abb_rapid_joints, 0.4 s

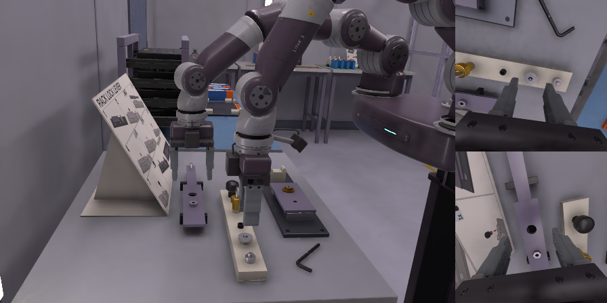R joints -18 67 4 56 0 54 -71, 576 -18 81, -2 -1 -100, -100 2 2, 70. L joints 1 41 17 94 1 28 -2, 476 194 89, -1 -1 -100, 0 100 -1, 44. Torso joints 797. Base. Camera 603 834 419, -12 -94 -31, -99 11 5
T_ROB_R: MoveAbsJ [-18.3,66.8,4.4,55.9,-0.1,54.1,-70.7], vmax, fine, tool0;
T_ROB_R: g_MoveTo 70.0;
T_ROB_L: MoveAbsJ [0.8,40.5,17.1,94.4,1.0,28.1,-1.8], vmax, fine, tool0;
T_ROB_L: g_MoveTo 43.9;
Set_torso [797.4];
Set_base [0.0,0.0,0.0];

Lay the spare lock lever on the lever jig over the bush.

T_ROB_R: MoveAbsJ [-18.5,67.3,4.7,55.7,0.1,52.4,-71.5], vmax, fine, tool0;
T_ROB_L: MoveAbsJ [1.1,41.6,17.3,93.6,0.3,27.3,-1.5], vmax, fine, tool0;
